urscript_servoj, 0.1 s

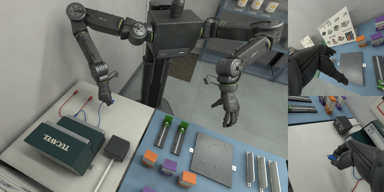R joints 58 118 -94 136 66 -35 42, 260 -402 110, -23 18 -96, 95 -14 -26, 7, tips 13 31 103, 20 50 105, 6 51 104, -9 36 47, -18 35 43. L joints 114 24 -111 99 73 -67 81, 567 42 284, 0 0 -100, -100 0 0, 81, tips 13 10 103, 18 -89 104, 3 -90 105, -11 -90 102, -24 -88 86. Torso joints 727. Base. Camera 821 -383 800, -62 20 -76, 24 97 6
servoj([1.0157, 2.0517, -1.6392, 2.3784, 1.1446, -0.6176, 0.7258]) # right
rq_move(234) # right
set_thumb([0.013, 0.031, 0.103]) # right
set_index([0.020, 0.050, 0.105]) # right
set_middle([0.006, 0.051, 0.104]) # right
set_ring([-0.009, 0.036, 0.047]) # right
set_little([-0.018, 0.035, 0.043]) # right
servoj([1.9923, 0.4246, -1.9308, 1.7347, 1.2746, -1.1712, 1.4086]) # left
rq_move(0) # left
set_thumb([0.013, 0.010, 0.103]) # left
set_index([0.018, -0.089, 0.104]) # left
set_middle([0.003, -0.090, 0.105]) # left
set_ring([-0.011, -0.090, 0.102]) # left
set_little([-0.024, -0.088, 0.086]) # left
set_torso([0.727])
set_base([0.000, 0.000, 0.0000])

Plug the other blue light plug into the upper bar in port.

servoj([1.0526, 2.0767, -1.5355, 2.2815, 1.3460, -0.8357, 0.9268]) # right
rq_move(255) # right
set_thumb([0.015, 0.051, 0.094]) # right
set_index([0.018, 0.040, 0.101]) # right
set_middle([0.005, 0.041, 0.100]) # right
set_little([-0.018, 0.034, 0.043]) # right
servoj([1.9920, 0.4241, -1.9312, 1.7357, 1.2732, -1.1712, 1.4104]) # left
set_base([0.000, 0.000, -0.0001])
